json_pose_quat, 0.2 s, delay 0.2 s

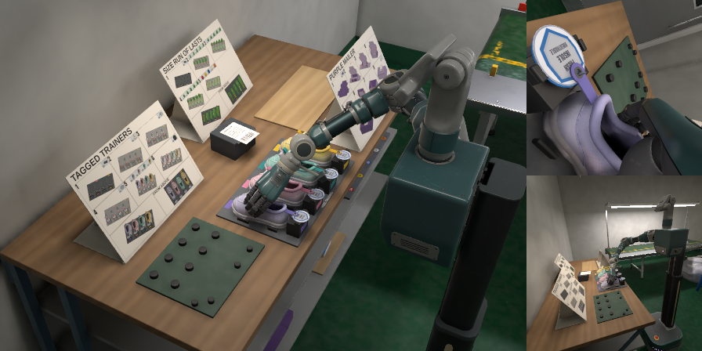R 535 -141 872, 49 3 -87, -4 100 1, 64, tips 15 8 124, 21 86 126, 4 88 126, -12 86 122, -28 84 109. Base. Camera -95 1026 2115, 36 -67 -65, -88 -47 0
{"arm": {"position": [0.535, -0.141, 0.872], "rotation": [0.252, -0.018, 0.968, 0.009], "gripper": 0.064, "thumb": [0.015, 0.008, 0.124], "index": [0.021, 0.086, 0.126], "middle": [0.004, 0.088, 0.126], "ring": [-0.012, 0.086, 0.122], "little": [-0.028, 0.084, 0.109]}, "base": [0.000, 0.000, 0.000]}

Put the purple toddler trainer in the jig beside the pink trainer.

{"arm": {"position": [0.536, -0.138, 0.872], "gripper": 0.048, "thumb": [0.015, 0.011, 0.124], "index": [0.021, 0.085, 0.126], "middle": [0.004, 0.087, 0.126], "little": [-0.028, 0.083, 0.109]}}
